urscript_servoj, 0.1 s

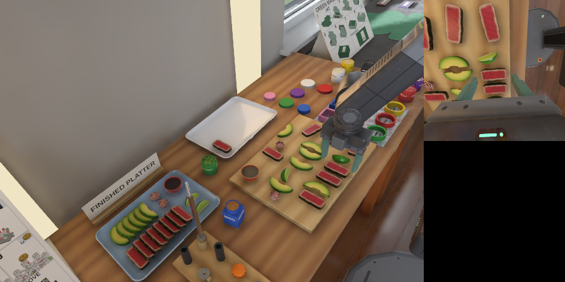R joints -14 32 117 1 31 108, 392 17 59, 0 1 -100, -100 9 0, 77. Torso joints 465. Base. Camera 245 641 693, 53 -52 -67, -77 -63 -12
servoj([-0.2442, 0.5538, 2.0464, 0.0109, 0.5403, 1.8921])
rq_move(77)
set_torso([0.465])
set_base([0.000, 0.000, 0.0000])

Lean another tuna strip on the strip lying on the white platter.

servoj([-0.2401, 0.5826, 2.0462, 0.0114, 0.5127, 1.8873])
rq_move(84)
set_base([0.000, 0.000, -0.0001])
